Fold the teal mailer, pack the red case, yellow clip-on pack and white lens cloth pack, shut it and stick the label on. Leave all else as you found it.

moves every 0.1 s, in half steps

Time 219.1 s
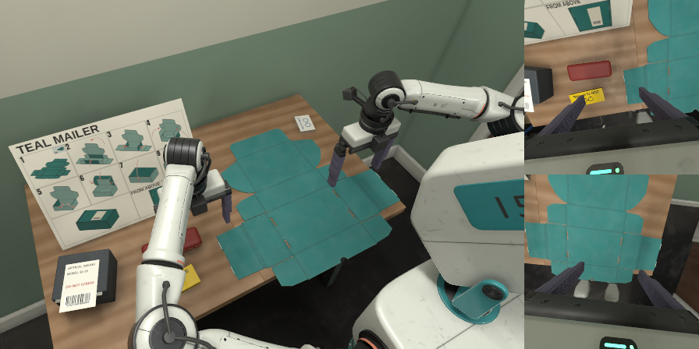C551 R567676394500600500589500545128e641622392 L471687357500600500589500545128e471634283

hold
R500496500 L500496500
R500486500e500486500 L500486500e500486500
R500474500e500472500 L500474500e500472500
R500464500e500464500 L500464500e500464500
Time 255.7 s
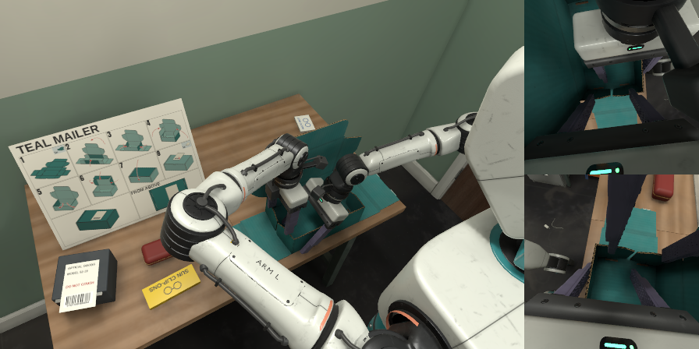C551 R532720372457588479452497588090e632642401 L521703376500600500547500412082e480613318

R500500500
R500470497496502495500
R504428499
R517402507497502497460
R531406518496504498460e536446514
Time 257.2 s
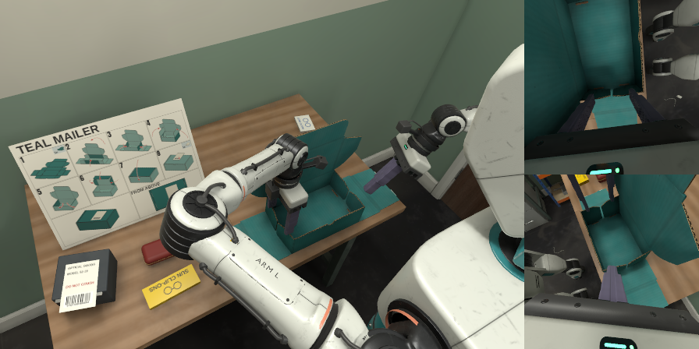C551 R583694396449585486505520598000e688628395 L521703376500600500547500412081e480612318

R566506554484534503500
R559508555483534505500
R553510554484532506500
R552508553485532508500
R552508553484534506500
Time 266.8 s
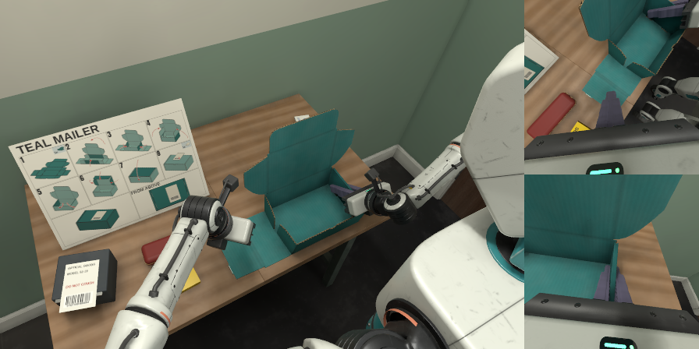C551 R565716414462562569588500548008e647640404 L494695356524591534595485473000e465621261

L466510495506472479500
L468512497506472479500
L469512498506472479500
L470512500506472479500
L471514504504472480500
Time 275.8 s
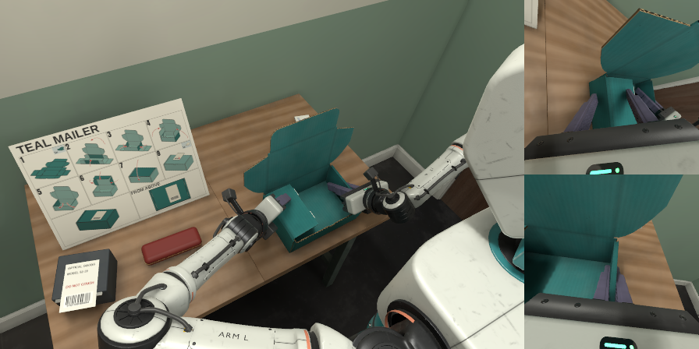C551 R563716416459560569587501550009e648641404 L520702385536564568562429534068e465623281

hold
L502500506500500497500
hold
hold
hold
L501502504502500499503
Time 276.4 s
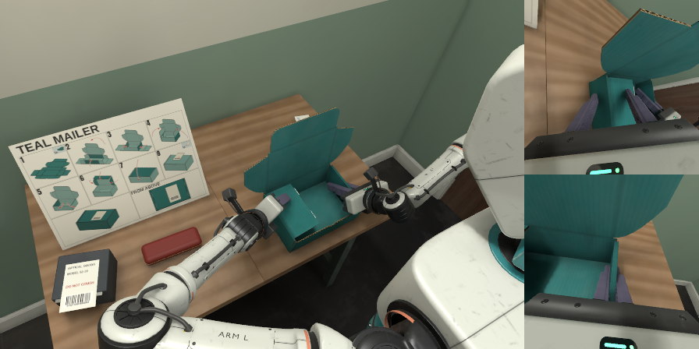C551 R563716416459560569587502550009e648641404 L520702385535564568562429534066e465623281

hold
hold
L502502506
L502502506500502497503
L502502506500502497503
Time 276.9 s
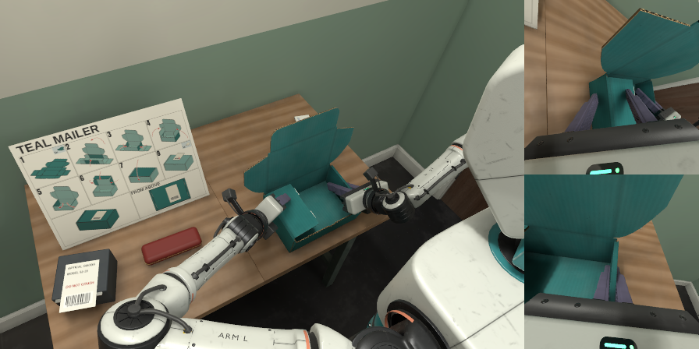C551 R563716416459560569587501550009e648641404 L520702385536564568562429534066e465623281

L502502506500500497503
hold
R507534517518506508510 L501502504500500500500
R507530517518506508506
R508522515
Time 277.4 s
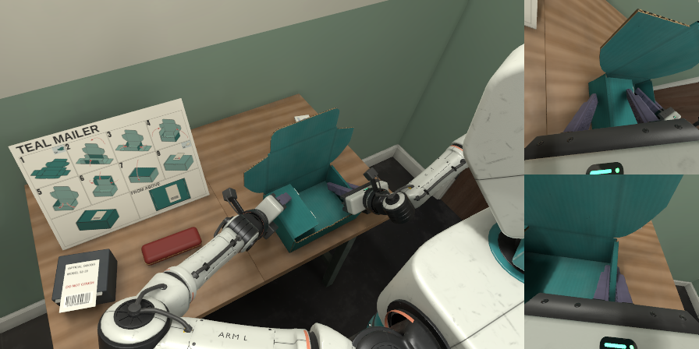C551 R563716416459559570587501550009e648641403 L520702385535564568562429534069e465624281

R508514515517506507500e486524493
R506506510
R507506508
hold
hold
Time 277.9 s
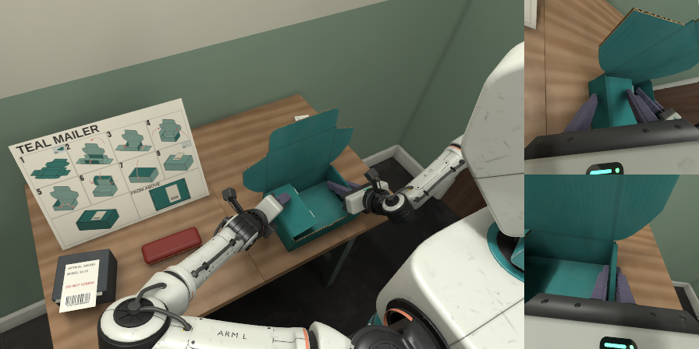C551 R563715417460557572588501548015e647641403 L520702386536564568562429534069e465624281

hold
R508522506
R507530508
R508536509
R508542509
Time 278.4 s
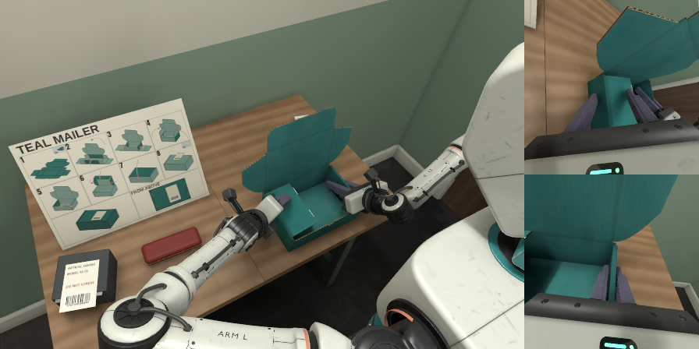C551 R563715418459556572588502548015e647642403 L520702386536564568562429534069e465624281

R509542508
hold
hold
R512534508517504504485 L501506504495500507493
L501510504492500512500
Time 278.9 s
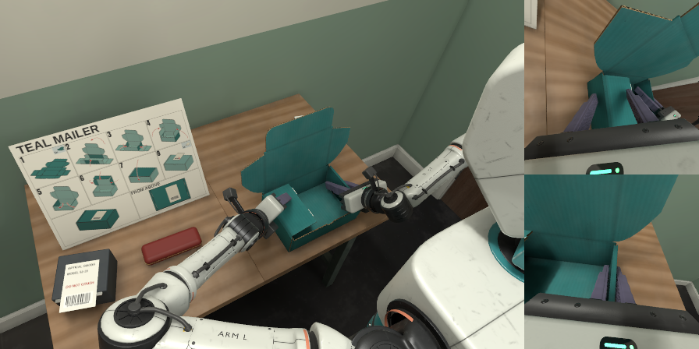C551 R563716418460559570587502549015e648641403 L520702386534565567564431535069e465624282

L498512504491498514500
L498512504489498518500
L498514504487498525500
L498518504485500529490
L497518503486500526490
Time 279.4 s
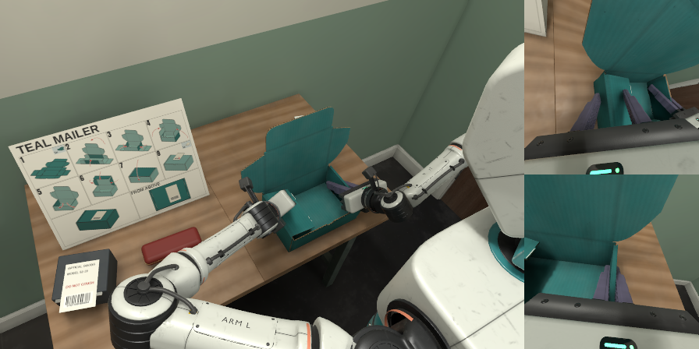C551 R563716418460559570587502549009e648641403 L520705386519578560575450542052e466623290

L500514503487500519495
L500514503489500518500e513484542
L500512503491500514500
L500510503494500508500
hold
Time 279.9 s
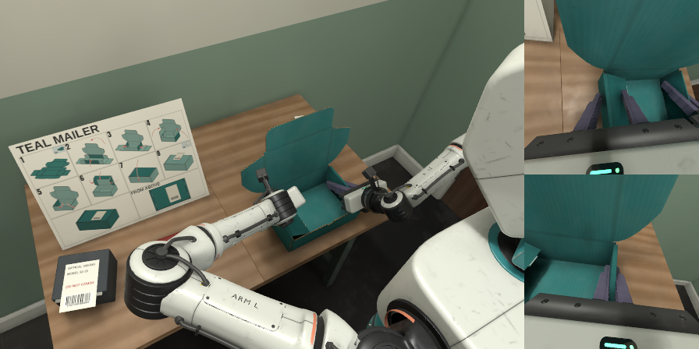C551 R563716418460559570587501549009e647641403 L520708386506585552582466546047e469620300

hold
hold
L498508504495500507493
L498512504491500514500
L498512504490500516500
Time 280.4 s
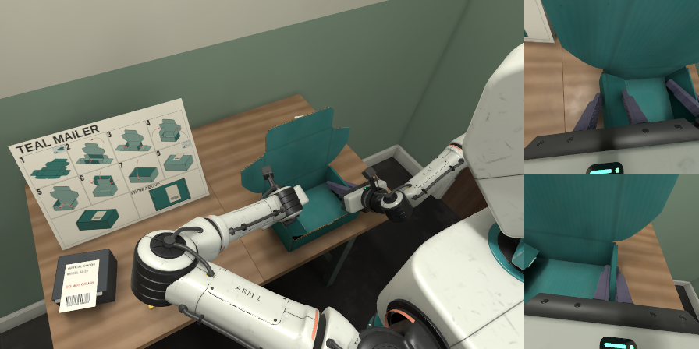C551 R563716418460559570587501549009e647641403 L520709386502587549584472547047e471619304

L495514504490500519500
L497518503486500523490
L493522501483500529490e537488563
R509534508 L492518499484502527490e540486558
L485512498487500522490
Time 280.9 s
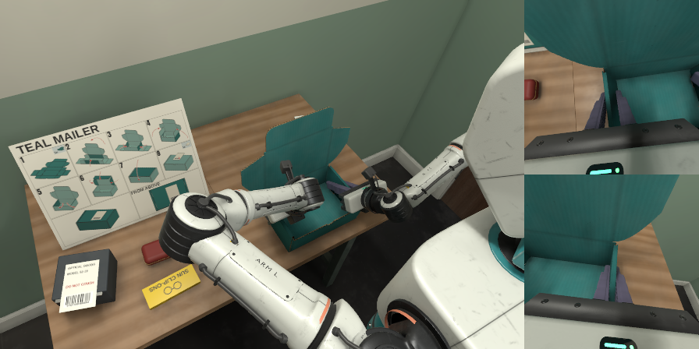C551 R563716418460559570587501549009e647641403 L517712385478590537587501549022e479616318

L490506501492500512490
L491504502498500501490
L498504504507500486492
L498502504513500478493
L500502503510500484495
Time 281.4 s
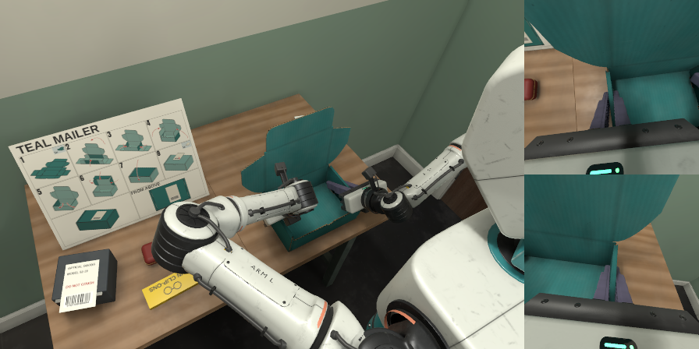C551 R563716418460559570587501549009e647642403 L516712385484590540587494549011e477617315

L497502503503500495495
L498504504494500508494
L500506506489500518495
L500506506494500511500
L501506504498500504495
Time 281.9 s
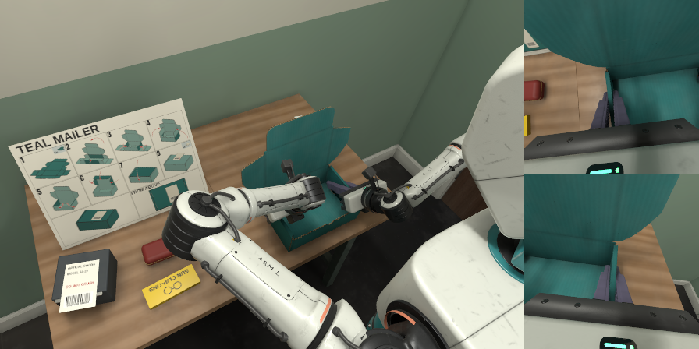C551 R563716418460559570587501548009e647642403 L516712385476591535587504549009e480616319

L501508504500500503495
hold
L501506504
hold
hold
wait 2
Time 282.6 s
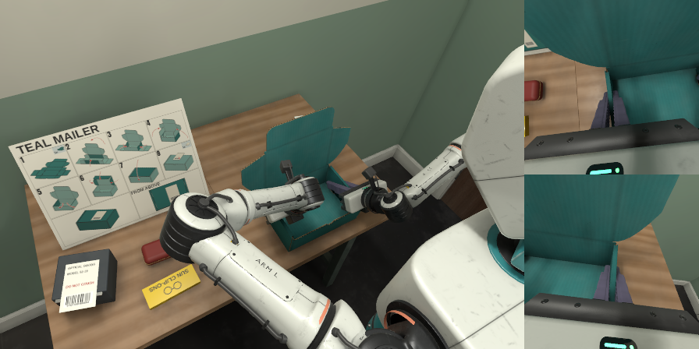C551 R563716418460559570587501548009e647642403 L516712385478591536587502548009e480616319

L497510508511498512500e514504519
L492512515523498517500
R508534506515502508500 L490514519528498520500
R508534506 L489518521530498522500
L487520522531498520500e510556518
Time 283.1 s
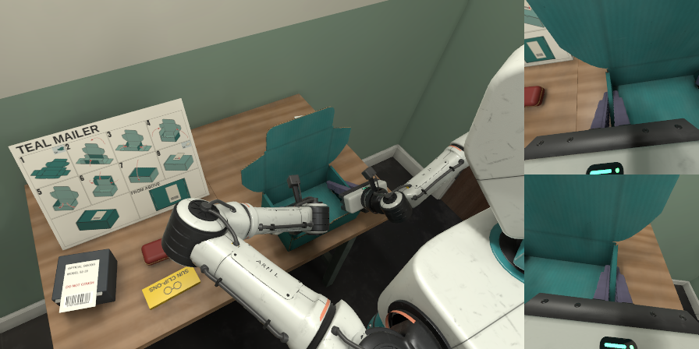C551 R563716418461559571588501548009e647642403 L515712387469577556588501548009e479620319

Re489532491 L487522522530498519500e505568512
L487524522531498518500e512574511
L489526521530498516510e511572506
L490532516521496511505e510568502
L489540512514496507500e508556501
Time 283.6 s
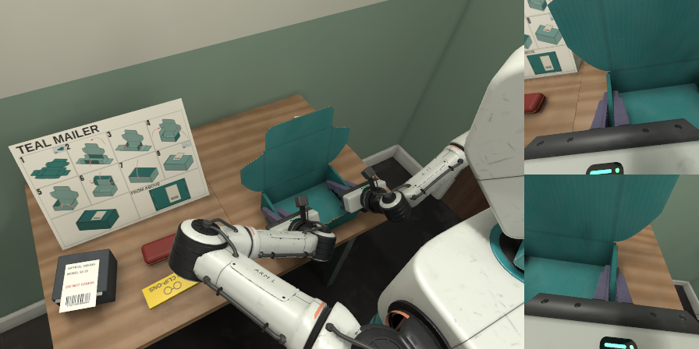C551 R563716418461559571588501548009e646641403 L513712389461559571588500548009e480634318

Le507536502
hold
L490514506
L488516505
L488522505505496506500e506528500
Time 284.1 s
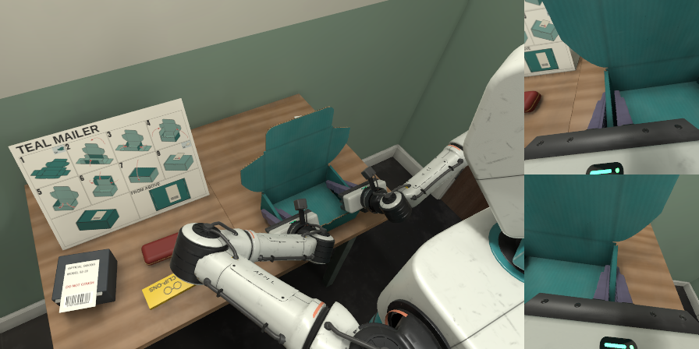C551 R563716418460558571588501548009e646641404 L514716390462558572588499548016e480637318

L486528505507496508500e506536498
L484534503e510538499
L483538505507494508500
hold
hold
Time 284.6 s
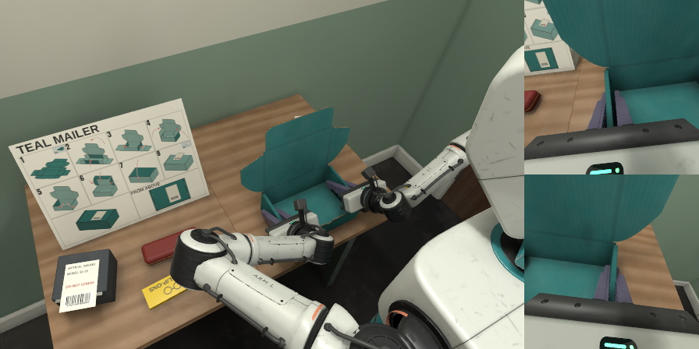C551 R563716418460558571588501548009e646641403 L514716390462559571588498548016e479639317

hold
R511536504514502507507 L483536505508494509497
hold
L483534505
hold
L483534505509496511497
hold
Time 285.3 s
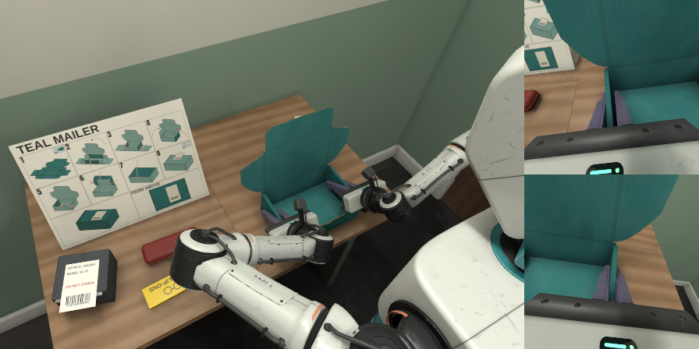C551 R563716418460559571588501548009e646641403 L514716390462559571588498548015e479639317

hold
hold
hold
hold
hold
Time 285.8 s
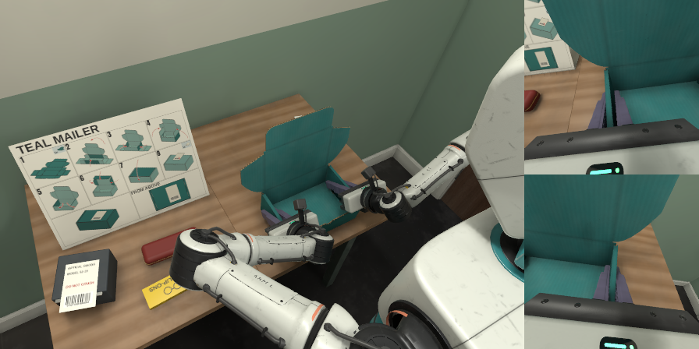C551 R563716418460558571588501548009e646641403 L514716390462559571588498548015e479639317

hold
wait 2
R511534504514502507515
R511522504512502505500
R508510503511502504500
R504496505
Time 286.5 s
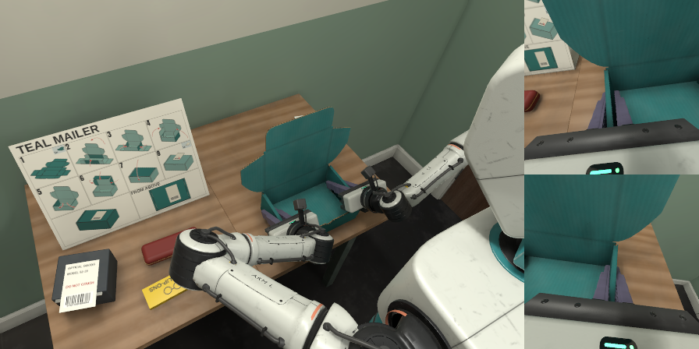C551 R563716418461559570588501548015e646641404 L514716390462559571588498548015e479639317

R501484504510500505500
R500488506
hold
hold
hold
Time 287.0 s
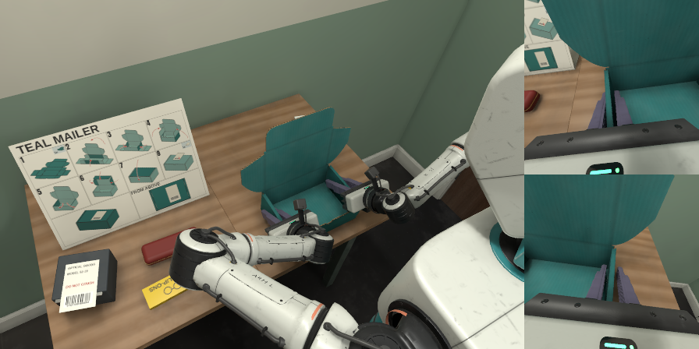C551 R563713418460556573588501548024e647641403 L514716390462559571588498548015e479639316

hold
hold
R497506505
R495508507
R495508507
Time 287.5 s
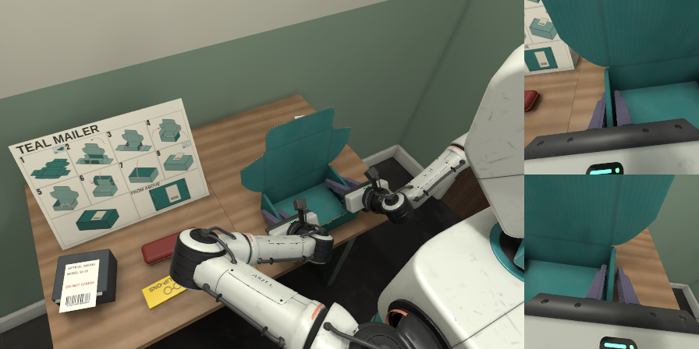C551 R563714419460555573588501548024e647641403 L514716390462559571588498548015e479639317

hold
hold
L483534505509494511492
L483534505509494511492
L483534505509494511492
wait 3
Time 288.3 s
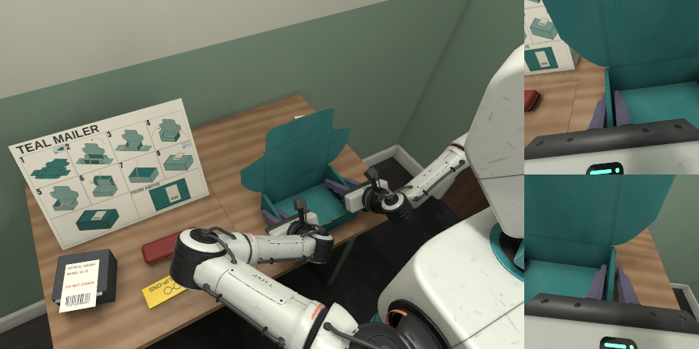C551 R563714419460555573588501548024e647641403 L514716390462559571587499548013e479639317

hold
hold
L483528505
L484520506
L486516505
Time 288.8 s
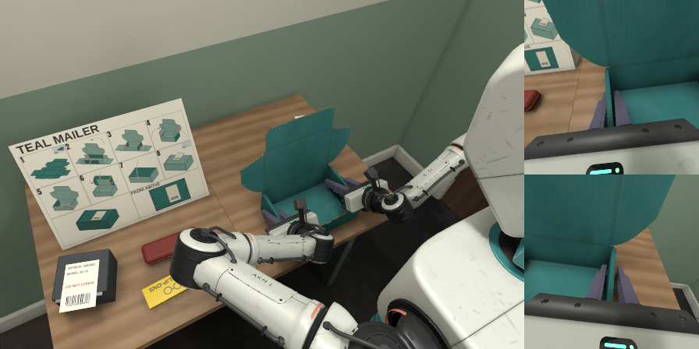C551 R563714419460555573588501548024e647641403 L513716390461559571587499549012e479639317

L486512505
L486510505
L487506506
hold
hold
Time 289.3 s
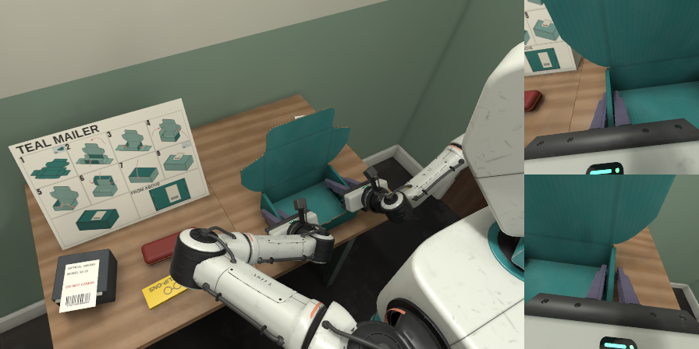C551 R563714419460556573588501548024e647641403 L513716390460558571587499550010e479639317

hold
L490518504508498506500
L490526504
L490530504e514526509
L490534504
hold
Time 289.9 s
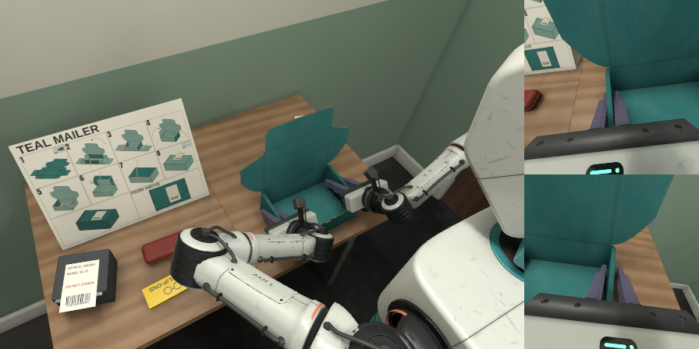C551 R563714419460555573588501548024e647641403 L513716390461559570587499550010e479639317

hold
hold
L490536504511498509508
hold
hold
L490534504
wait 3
L490520504511498509490
L490508504
L490500504
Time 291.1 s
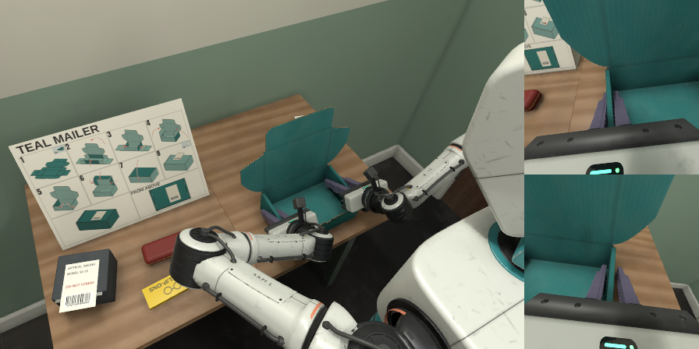C551 R563714419460556573588501548024e647641403 L513716390461560570587499550011e479639317

L490496504
L491496505
L496498504
hold
hold
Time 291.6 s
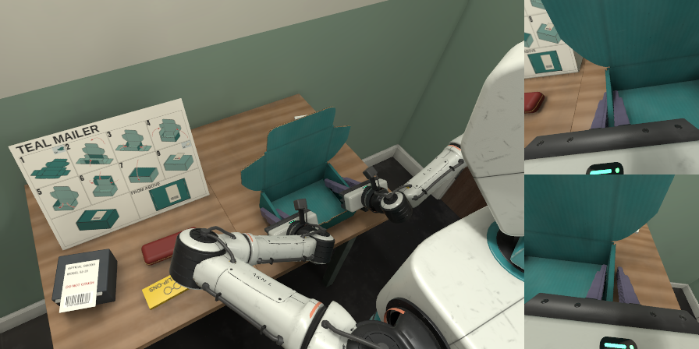C551 R563714419460556573588501548024e647641403 L512715390459556572587500550009e479640317

hold
L496504501
L496514501e505506506
L496524501
L496534501
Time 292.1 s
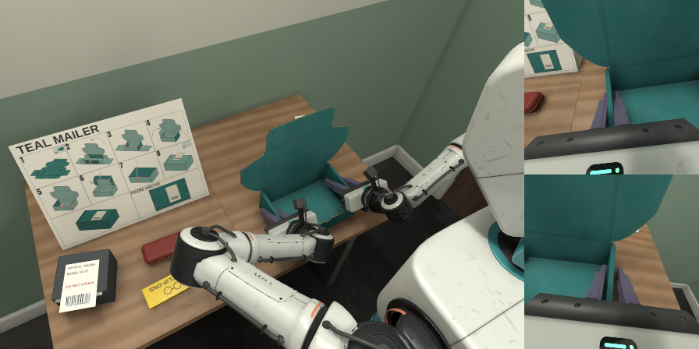C551 R563714419460556573588501548024e647641403 L512715391459558571587500550009e479639317

L496540501
L496536498
hold
L496534498
hold
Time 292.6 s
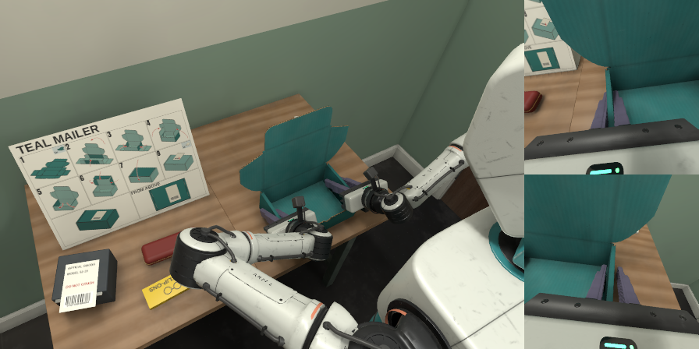C551 R563714419460555573588501548024e647642403 L512716391460560570587500550009e479639317

hold
hold
hold
hold
hold
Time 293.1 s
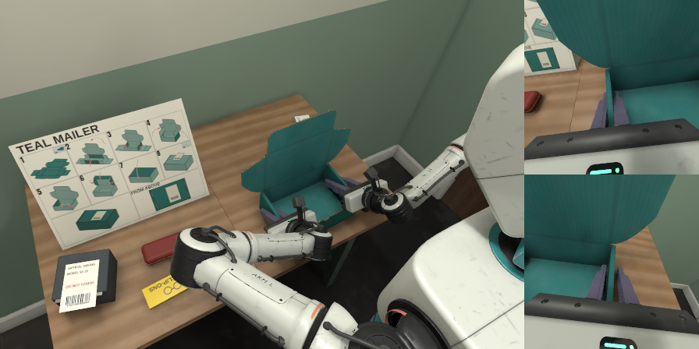C551 R563714419460555573588501548024e647642403 L512716391460559570587500550009e479639317

L496534498512498508515
hold
hold
hold
hold
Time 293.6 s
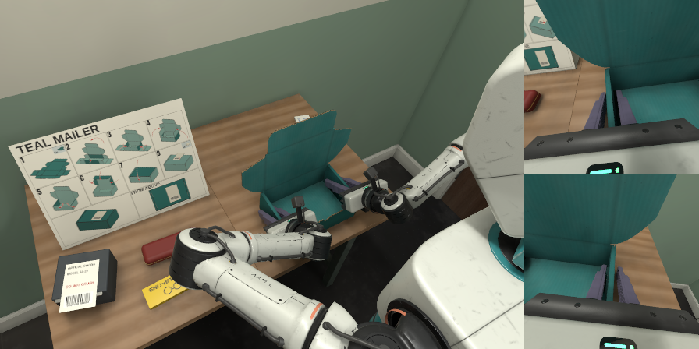C551 R563714419460555573588501548024e647642403 L512717391461560570587499549024e479639317

L493530498
hold
L494512500511498509500
L494486502508498509500e504500507
L495476507511498509500e505498509
L498484504
